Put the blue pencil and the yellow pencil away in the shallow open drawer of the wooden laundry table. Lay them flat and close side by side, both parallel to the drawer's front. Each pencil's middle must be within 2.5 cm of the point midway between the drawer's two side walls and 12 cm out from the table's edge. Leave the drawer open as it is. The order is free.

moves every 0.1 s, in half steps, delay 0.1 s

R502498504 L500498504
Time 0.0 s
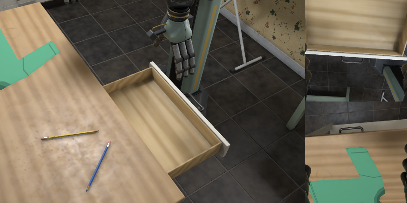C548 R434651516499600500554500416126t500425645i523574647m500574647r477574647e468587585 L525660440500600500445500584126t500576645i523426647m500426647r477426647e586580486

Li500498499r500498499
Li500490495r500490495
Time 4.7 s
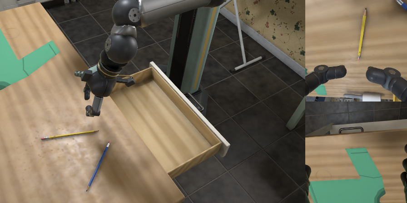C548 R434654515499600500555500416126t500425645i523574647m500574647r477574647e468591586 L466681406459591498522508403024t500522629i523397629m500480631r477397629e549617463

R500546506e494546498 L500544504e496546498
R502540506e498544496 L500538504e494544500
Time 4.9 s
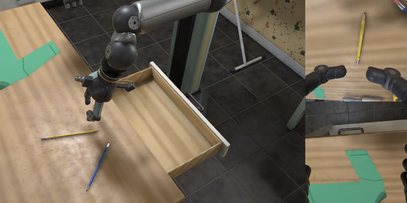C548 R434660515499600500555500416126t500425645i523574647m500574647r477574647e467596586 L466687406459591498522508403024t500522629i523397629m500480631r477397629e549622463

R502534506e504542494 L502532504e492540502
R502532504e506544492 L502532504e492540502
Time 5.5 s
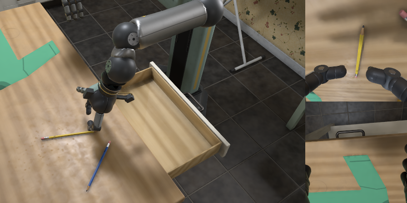C548 R434669515499600500554500416126t500425645i523574647m500574647r477574647e469605586 L466696406459591498522508403024t500522629i523397629m500480631r477397629e549631463

hold
hold
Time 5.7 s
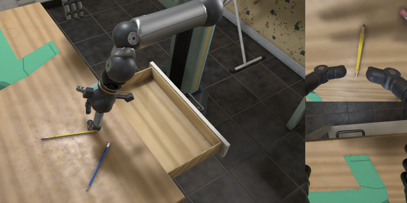C548 R434669516499600500555500416126t500425645i523574647m500574647r477574647e469605585 L466695406459591498522508403024t500522629i523397629m500480631r477397629e549631463

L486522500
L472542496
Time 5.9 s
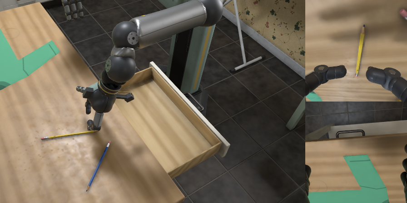C548 R434669515499600500555500416126t500425645i523574647m500574647r477574647e469605585 L466696406459591498522508403024t500522629i523397629m500480631r477397629e547632463

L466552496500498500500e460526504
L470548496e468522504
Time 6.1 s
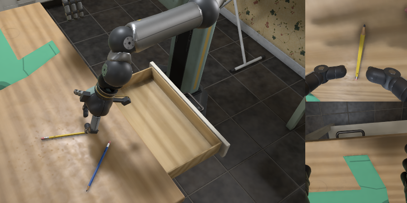C548 R434669515499600500554500416126t500425645i523574647m500574647r477574647e469605585 L462702405459591498523508403024t500522629i523397629m500480631r477397629e543634464

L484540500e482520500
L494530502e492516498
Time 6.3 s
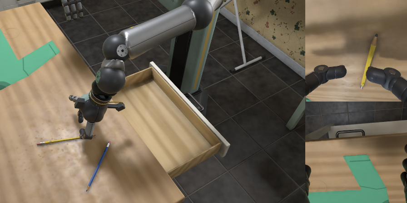C548 R434669515499600500555500416126t500425645i523574647m500574647r477574647e469605585 L458708404459591498523508403024t500522629i523397629m500480631r477397629e541636464

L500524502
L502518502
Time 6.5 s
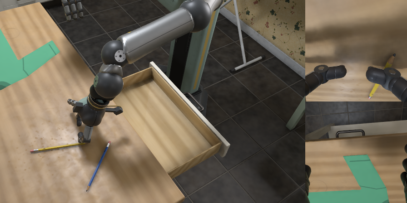C548 R434669515499600500555500416126t500425645i523574647m500574647r477574647e469605585 L458711404459591498523508403024t500522629i523397629m500480631r477397629e541637463

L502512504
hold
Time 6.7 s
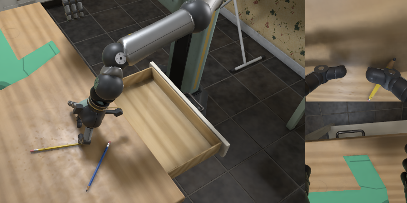C548 R434669516499600500555500416126t500425645i523574647m500574647r477574647e469605585 L458711404459591497523507403023t500521628i523397629m500480631r477397629e542637463

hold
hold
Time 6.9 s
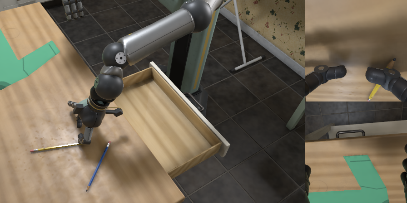C548 R434669516499600500555500416126t500425645i523574647m500574647r477574647e469605585 L458711404459591497523507403023t500521628i523397629m500480631r477397629e542637463

L502494504
L502478502t500501502
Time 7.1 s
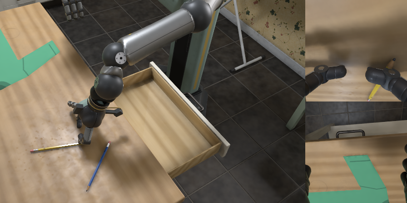C548 R434669516499600500555500416126t500425645i523574647m500574647r477574647e469605585 L458711404459591497523507403023t500521628i523397629m500480631r477397629e541637463

L504462486502500504500
L510458468500500508500t500500501
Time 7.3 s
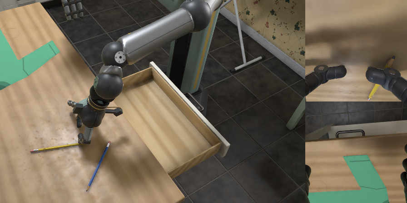C548 R434669515499600500555501416126t500425645i523574647m500574647r477574647e469605585 L458709403459591498523508403024t500522629i523397629m500480631r477397629e541636464

L512472460500500508500t500500499e484504504
L510490464500500506500e484510502
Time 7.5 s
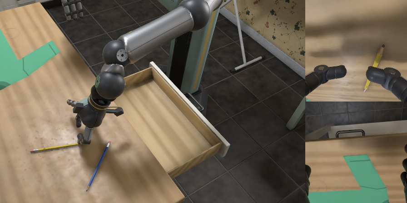C548 R434669515499600500555500416126t500425645i523574647m500574647r477574647e469605585 L459704399456590497523509403024t500522630i523397629m500480631r477397629e540636464

L506496480
hold
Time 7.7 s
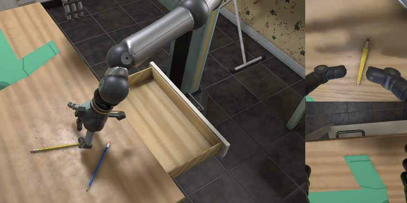C548 R434669515499600500555500416126t500425645i523574647m500574647r477574647e469605585 L460704395454589498522509403024t500522629i523397629m500480631r477397629e539636464

L502496502
hold
